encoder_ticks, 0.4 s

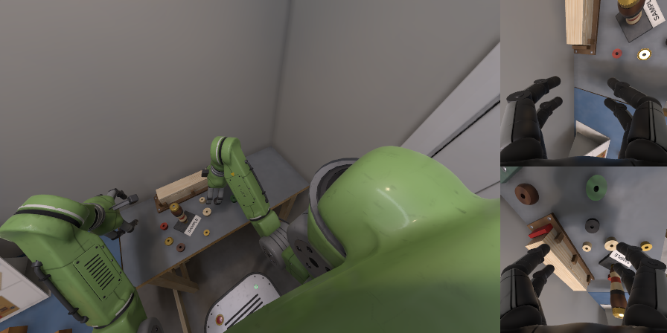R joints -2 -25 68 90 129 151 -28, 474 -136 109, 29 20 -93, -87 46 -17, 100, tips 19 -58 147, 18 57 147, -18 57 147, -18 -58 147. L joints -8 -24 73 94 120 147 123, 502 142 191, 51 -7 -86, -85 6 -52, 70, tips 18 43 146, 18 -43 147, -18 -43 146, -18 43 147. Torso joints 672. Base. Camera 95 -45 674, 52 -38 -77, -59 -81 0
2025,1763,2817,3070,3521,3767,1729,100,19,-58,147,18,57,147,-18,57,147,-18,-58,147,1962,1778,2881,3119,3416,3725,3453,70,18,43,146,18,-43,147,-18,-43,146,-18,43,147,672,0,0,2048

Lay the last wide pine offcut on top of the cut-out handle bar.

2029,1540,2772,3365,3457,3727,1832,100,19,-58,147,18,58,147,-18,58,147,-18,-58,146,1962,1780,2877,3121,3416,3724,3454,70,18,43,146,18,-43,147,-18,-43,146,-18,43,147,672,0,0,2048
